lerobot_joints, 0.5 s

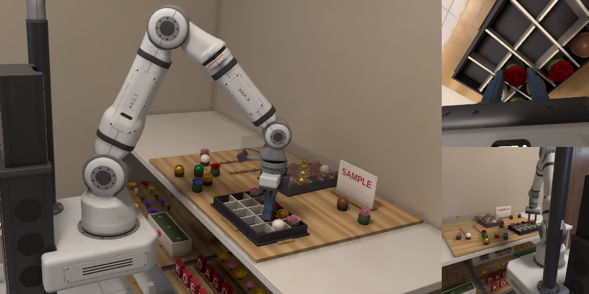R joints 28 16 121 0 43 17, 438 -202 837, 1 0 -100, 71 71 0, 36. Torso joints 362. Base. Camera -265 -1177 1404, 46 83 -31, 88 -47 6
{"j1.pos": 28.3, "j2.pos": 16.2, "j3.pos": 120.9, "j4.pos": 0.3, "j5.pos": 42.6, "j6.pos": 16.6, "grip.pos": 32, "t1.pos": 362.1, "forward.pos": 0.0, "left.pos": 0.0, "turn_left.pos": 0.0}

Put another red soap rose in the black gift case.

{"j1.pos": 28.3, "j2.pos": 16.3, "j3.pos": 121.0, "j4.pos": 0.3, "j5.pos": 42.4, "j6.pos": 16.6, "grip.pos": 45, "t1.pos": 362.1, "forward.pos": 0.0, "left.pos": 0.0, "turn_left.pos": 0.0}
